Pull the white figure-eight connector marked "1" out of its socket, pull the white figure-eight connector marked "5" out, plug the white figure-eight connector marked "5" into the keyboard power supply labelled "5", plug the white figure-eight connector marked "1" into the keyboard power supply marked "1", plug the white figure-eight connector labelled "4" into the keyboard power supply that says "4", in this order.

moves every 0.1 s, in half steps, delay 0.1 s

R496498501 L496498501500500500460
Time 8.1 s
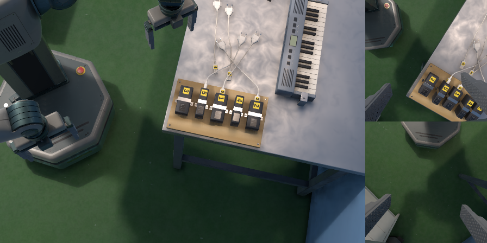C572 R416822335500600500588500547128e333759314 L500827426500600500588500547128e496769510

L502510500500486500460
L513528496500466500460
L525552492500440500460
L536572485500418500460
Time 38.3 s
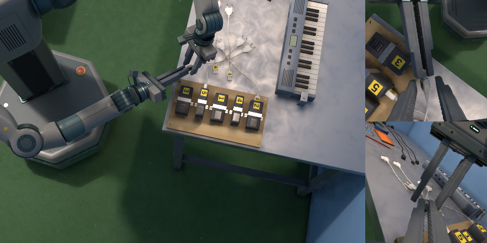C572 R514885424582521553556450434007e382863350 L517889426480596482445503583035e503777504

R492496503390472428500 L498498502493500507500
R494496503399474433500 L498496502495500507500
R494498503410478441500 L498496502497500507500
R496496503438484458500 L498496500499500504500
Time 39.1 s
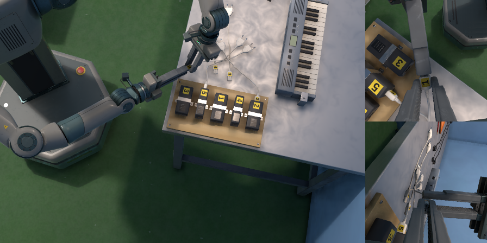C572 R513886424582521554516402514007e384855347 L517889426474594478444504583019e503780506

hold
hold
R496498501500500498517
hold
hold
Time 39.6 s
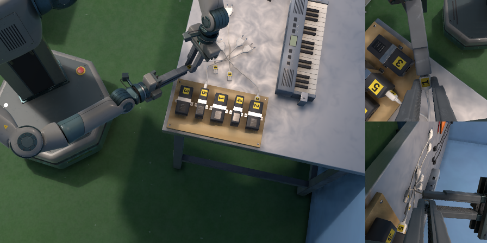C572 R513885424582521554515402515016e385855347 L517889426474594478444504583019e503780506

R498496500
R487494494
R466488482
R444480469 L512500498502488500500
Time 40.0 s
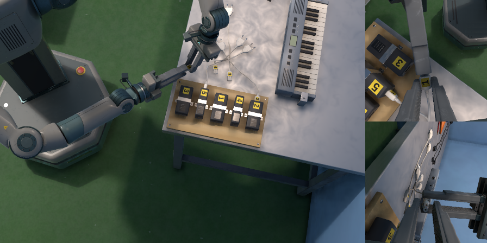C572 R512885423582521554515402515024e384855347 L517889426474594478445504583019e503780506

R427472464498500502500 L533502492508470497500
R427470468 L564506483515446493500
R439474478 L589510476521426490500e522504453
R461482489 L601514474520418488500e527516448
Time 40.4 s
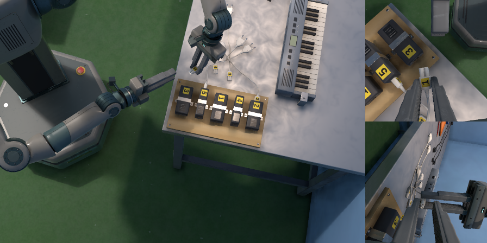C572 R501881417582522553516403516024e375858338 L524889424480596479428500570019e504780504

R479490496 L599518474518422489500
L591520478516430489500
L578534480513448492500
L564548481507468495500
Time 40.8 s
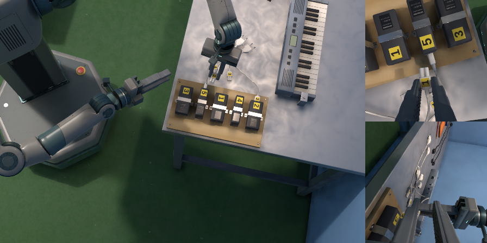C572 R497880416582522553516403516024e371860335 L542893420494599485405499531019e508783495

L545552480
L524540475
L508522478
L500508486500500498500
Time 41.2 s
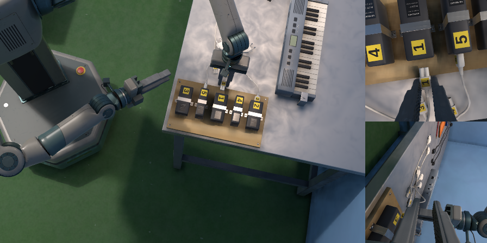C572 R497880416582522553516403516024e370860335 L549902416496599487402499522019e512788487

hold
hold
hold
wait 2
L496494503
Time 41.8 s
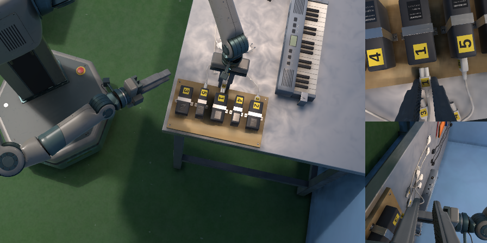C572 R497880416582522554516403516024e371859335 L549903415497599487402500522019e513789484

hold
hold
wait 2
L495498497500498498500
L494498491499498496500
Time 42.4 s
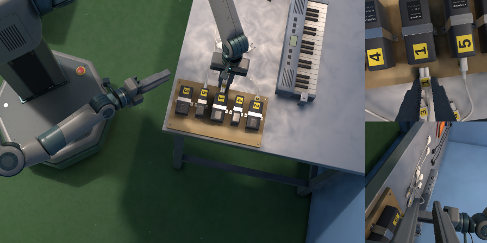C572 R497880416582522554516403516024e371859335 L549902415497599487402500522019e513789484

L494498489
L494496491
L494496491
L495496493
